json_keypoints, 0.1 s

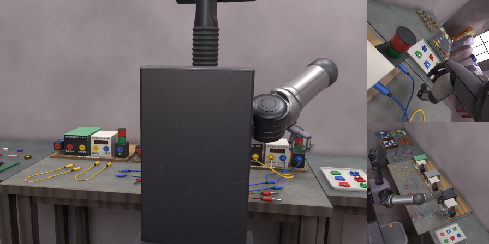R 521 -323 91, -1 0 -100, -1 -100 0, 12, tips 14 22 91, 14 57 91, 6 36 61, -8 34 55. Base. Camera -897 -89 469, 97 14 -19, 15 -99 1
{"arm": {"points": [522.5, -323.7, 211.3, 521.4, -307.6, 91.4, 521.0, -339.1, 91.3], "thumb": [14.3, 22.3, 90.8], "index": [14.4, 56.6, 91.2], "middle": [5.7, 36.3, 60.7], "ring": [-8.2, 34.0, 55.1]}, "base": [0.0, 0.0, 0.000]}

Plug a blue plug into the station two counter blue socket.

{"arm": {"points": [475.1, -310.5, 222.7, 474.7, -294.2, 102.7, 474.0, -326.4, 102.7], "thumb": [14.3, 21.8, 90.8], "index": [14.7, 56.3, 91.4], "middle": [5.7, 36.5, 62.7], "ring": [-8.2, 33.8, 54.8]}}
